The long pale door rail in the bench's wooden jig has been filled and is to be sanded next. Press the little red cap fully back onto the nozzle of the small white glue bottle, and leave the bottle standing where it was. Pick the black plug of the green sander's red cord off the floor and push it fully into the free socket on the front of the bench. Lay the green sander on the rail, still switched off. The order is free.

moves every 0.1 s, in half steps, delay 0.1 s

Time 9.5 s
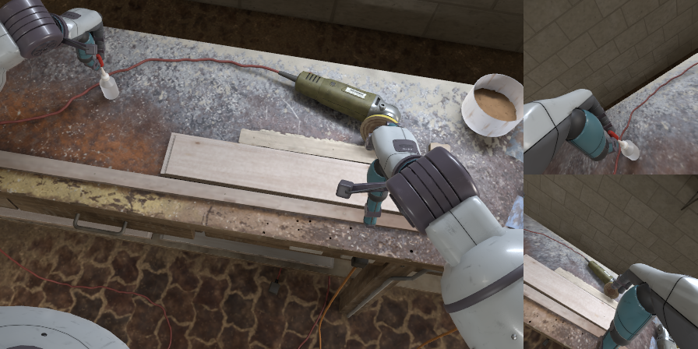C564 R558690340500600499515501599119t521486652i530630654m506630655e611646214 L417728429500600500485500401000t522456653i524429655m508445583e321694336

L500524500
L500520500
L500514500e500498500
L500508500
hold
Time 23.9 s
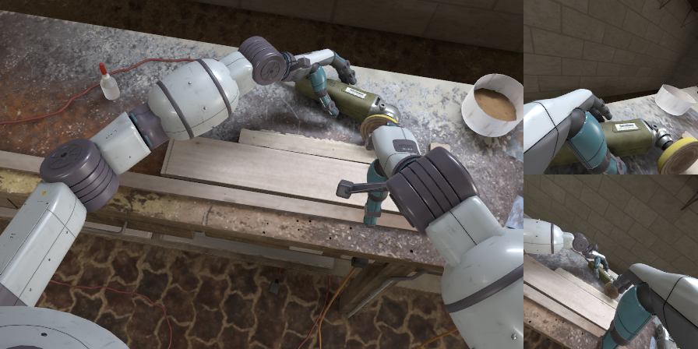C564 R558690340500600499515501599119t521486652i530630654m506630655e611646214 L560752427563570465457493410087t521495654i530388655m506388655e423723354

Lt500497500i500505500
Lt500495500i500505500m500505500
Lt500495500i500505500m500505500
Li500505500m500505500
Lt500496500i500505500m500505500
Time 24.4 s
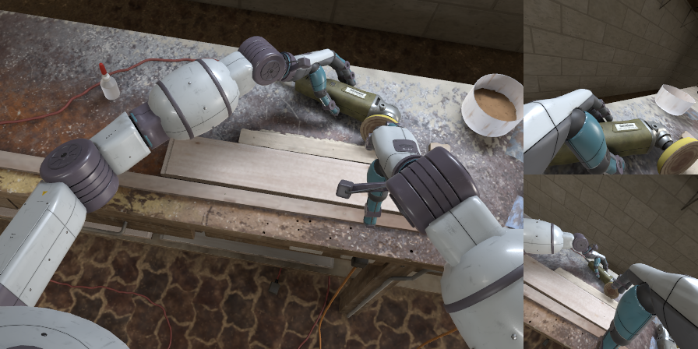C564 R558690340500600499515501599119t521486652i530630654m506630655e611646214 L560752427563570465457493410073t521489653i530396655m506396655e423723354

Lt500496500i500505500m500505500
Lt500495500i500505500m500505500
Lt500496500i500505500m500505500
Lt500496500i500505500m500505500
Lt500501500i500505500m500505500
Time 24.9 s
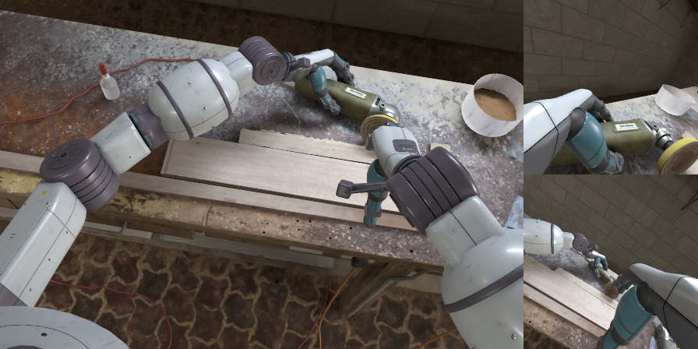C564 R558690340500600499515501599119t521486652i530630654m506630655e611646214 L560752427563570465457493410061t521485653i530403655m506403655e423723354

Li500505500m500505500
Li500505500m500506500
Li501500500m500506500
Li500499500m500506500
Lt500497500i500501500m500501500
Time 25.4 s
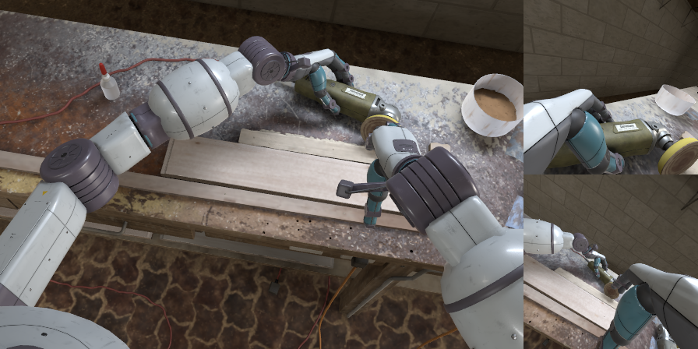C564 R558690340500600499515501599119t521486652i530630654m506630655e611646214 L560752427563570465457493410057t521487653i530408655m506411655e423723354

Lt501479498i500513498m500505498
Lt503461493i500524494m500511496
Lt504449486i500530490m501515494
Lt504451486
Lt504449485i499532490m501517494
hold
Lt504450485
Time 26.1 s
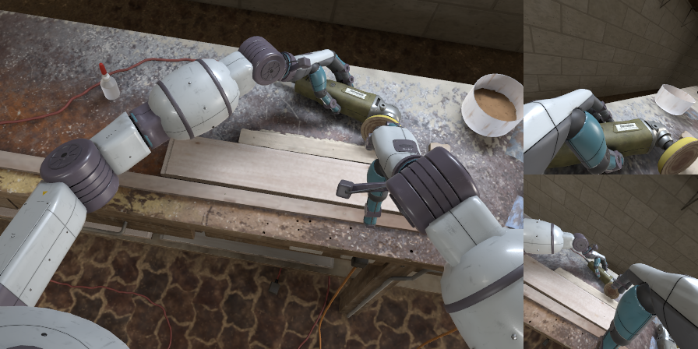C564 R558690340500600499515501599119t521486652i530630654m506630655e611646214 L560752427562570465457493410051t522483653i530410654m506412654e423723354

hold
L498498501
L498488501
L499474503
L501454502
L498436496e491468510
L489436485501498497500e471472514
